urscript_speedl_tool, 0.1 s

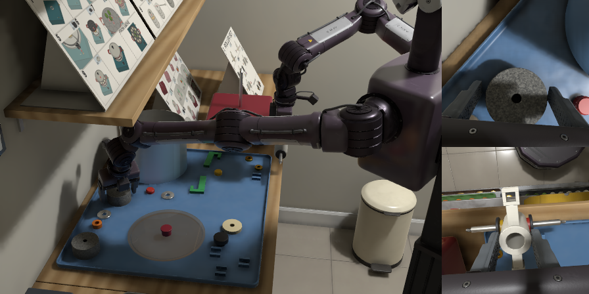R 199 875 1481, -1 100 -1, -12 -1 -99, 41. L -307 982 1320, -18 93 33, 88 0 47, 88. Base. Camera 1008, 0 52 85, 100 -1 0

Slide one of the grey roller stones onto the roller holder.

speedl(in_tool([0.002, 0.002, -0.002, 0.00, 0.00, 0.00]), a=5) # right
rq_move(182) # right
speedl(in_tool([-0.002, 0.000, 0.018, -0.04, -0.03, 0.00]), a=5) # left
rq_move(143) # left
set_base([0.000, 0.000, 0.00])
